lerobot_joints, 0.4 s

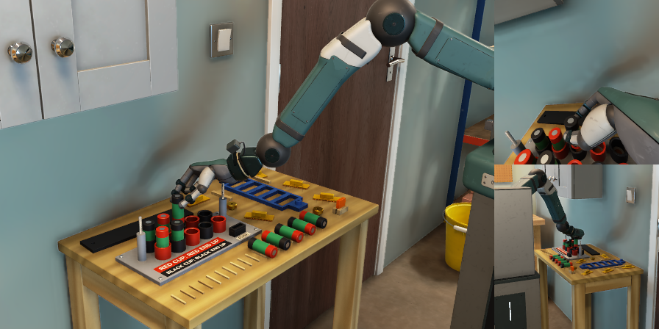R joints 56 57 91 -28 64, 501 -578 98, 76 -16 -63, -20 -98 0, 11, tips 15 29 124, 15 64 125, 7 44 63. Torso joints 657. Base. Camera 1281 301 628, -70 -62 -35, -66 75 2
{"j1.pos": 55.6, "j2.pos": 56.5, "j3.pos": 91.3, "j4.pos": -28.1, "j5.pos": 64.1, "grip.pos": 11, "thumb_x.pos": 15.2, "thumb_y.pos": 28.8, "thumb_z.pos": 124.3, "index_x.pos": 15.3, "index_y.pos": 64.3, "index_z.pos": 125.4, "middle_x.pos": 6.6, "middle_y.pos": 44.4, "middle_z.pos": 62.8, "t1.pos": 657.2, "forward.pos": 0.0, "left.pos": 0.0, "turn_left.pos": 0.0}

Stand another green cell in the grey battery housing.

{"j1.pos": 55.5, "j2.pos": 57.5, "j3.pos": 90.8, "j4.pos": -28.6, "j5.pos": 64.0, "grip.pos": 0, "thumb_x.pos": 16.3, "thumb_y.pos": 43.7, "thumb_z.pos": 120.3, "index_x.pos": 17.4, "index_y.pos": 49.7, "index_z.pos": 121.2, "middle_x.pos": 6.6, "middle_y.pos": 44.5, "middle_z.pos": 62.8, "t1.pos": 657.2, "forward.pos": -0.1, "left.pos": 0.0, "turn_left.pos": 0.0}
